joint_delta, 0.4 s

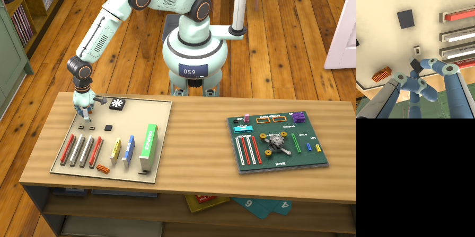R joints 42 50 76 4 43 1, 478 -429 66, 10 -9 -99, 71 -69 13, 23, tips 0 28 100, 18 8 146, -10 3 143. Torso joints 320. Base. Camera 1474 85 1176, -67 -9 -74, -8 100 -4

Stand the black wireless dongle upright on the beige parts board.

R523468587608359243485t500500501i492497497m507501498 B500500500
